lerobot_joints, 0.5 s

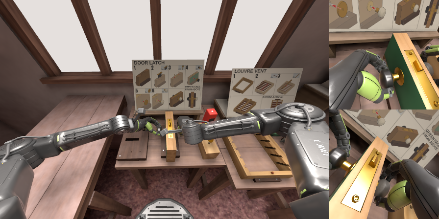R joints 85 34 -108 122 27 -82 100, 466 -88 93, 18 -5 -98, 98 2 18, 39, tips 15 21 124, 24 74 125, 6 75 124, -10 41 58, -22 41 53. L joints 60 46 -80 111 51 -41 93, 467 35 88, -14 -71 -69, -98 -1 22, 39, tips 15 -19 124, 23 -74 126, 8 -73 125, -10 -43 56, -22 -42 51. Torso joints 419. Base. Head 0 43. Camera 106 1 593, 72 0 -69, 0 -100 0
{"right_j1.pos": 85.4, "right_j2.pos": 33.6, "right_j3.pos": -108.2, "right_j4.pos": 122.5, "right_j5.pos": 27.1, "right_j6.pos": -82.2, "right_j7.pos": 99.9, "right_grip.pos": 40, "right_thumb_x.pos": 14.7, "right_thumb_y.pos": 20.6, "right_thumb_z.pos": 124.4, "right_index_x.pos": 24.0, "right_index_y.pos": 73.9, "right_index_z.pos": 124.8, "right_middle_x.pos": 6.2, "right_middle_y.pos": 74.9, "right_middle_z.pos": 124.2, "right_ring_x.pos": -9.9, "right_ring_y.pos": 40.8, "right_ring_z.pos": 57.9, "right_little_x.pos": -21.7, "right_little_y.pos": 40.7, "right_little_z.pos": 53.1, "left_j1.pos": 59.8, "left_j2.pos": 46.4, "left_j3.pos": -79.9, "left_j4.pos": 111.3, "left_j5.pos": 50.6, "left_j6.pos": -40.8, "left_j7.pos": 92.7, "left_grip.pos": 41, "left_thumb_x.pos": 15.3, "left_thumb_y.pos": -19.1, "left_thumb_z.pos": 124.2, "left_index_x.pos": 23.0, "left_index_y.pos": -73.5, "left_index_z.pos": 125.5, "left_middle_x.pos": 7.5, "left_middle_y.pos": -73.2, "left_middle_z.pos": 125.2, "left_ring_x.pos": -9.9, "left_ring_y.pos": -42.8, "left_ring_z.pos": 55.6, "left_little_x.pos": -22.0, "left_little_y.pos": -41.5, "left_little_z.pos": 50.5, "t1.pos": 419.5, "forward.pos": 0.0, "left.pos": 0.0, "turn_left.pos": 0.0, "pan.pos": 0.0, "tilt.pos": 43.5}

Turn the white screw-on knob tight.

{"right_j1.pos": 90.0, "right_j2.pos": 31.6, "right_j3.pos": -103.3, "right_j4.pos": 108.1, "right_j5.pos": 59.5, "right_j6.pos": -75.0, "right_j7.pos": 81.3, "right_grip.pos": 25, "right_thumb_x.pos": 16.7, "right_thumb_y.pos": 43.1, "right_thumb_z.pos": 118.5, "right_index_x.pos": 22.3, "right_index_y.pos": 65.9, "right_index_z.pos": 123.8, "right_middle_x.pos": 6.1, "right_middle_y.pos": 64.3, "right_middle_z.pos": 122.0, "right_ring_x.pos": -9.8, "right_ring_y.pos": 43.5, "right_ring_z.pos": 55.5, "right_little_x.pos": -21.7, "right_little_y.pos": 41.7, "right_little_z.pos": 51.1, "left_j1.pos": 59.5, "left_j2.pos": 46.4, "left_j3.pos": -79.7, "left_j4.pos": 111.6, "left_j5.pos": 49.3, "left_j6.pos": -41.2, "left_j7.pos": 93.8, "left_grip.pos": 25, "left_thumb_x.pos": 19.4, "left_thumb_y.pos": -47.1, "left_thumb_z.pos": 117.2, "left_index_x.pos": 20.6, "left_index_y.pos": -56.5, "left_index_z.pos": 120.8, "left_middle_x.pos": 6.7, "left_middle_y.pos": -58.3, "left_middle_z.pos": 120.5, "left_ring_x.pos": -10.0, "left_ring_y.pos": -43.0, "left_ring_z.pos": 55.4, "left_little_x.pos": -21.6, "left_little_y.pos": -41.5, "left_little_z.pos": 50.4, "t1.pos": 419.0, "forward.pos": 0.0, "left.pos": 0.0, "turn_left.pos": 0.0, "pan.pos": 0.1, "tilt.pos": 43.5}
